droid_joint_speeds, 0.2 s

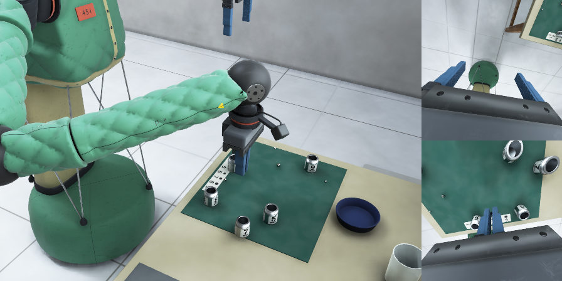R joints 70 50 -60 97 78 -104 42, 820 -339 61, 0 0 -100, 0 -100 0, 5. L joints 89 28 -66 113 98 -112 86, 642 3 244, 0 0 -100, 0 -100 0, 110. Torso joints 519. Camera 1095 -1045 663, -36 73 -58, 89 46 2

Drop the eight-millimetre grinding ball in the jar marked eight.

[0.02, 0.25, -0.03, 0.10, 0.10, 0.06, -0.11, 1.00, 0.00, 0.00, 0.00, 0.00, 0.00, 0.00, 0.00, 0.00, -0.002]
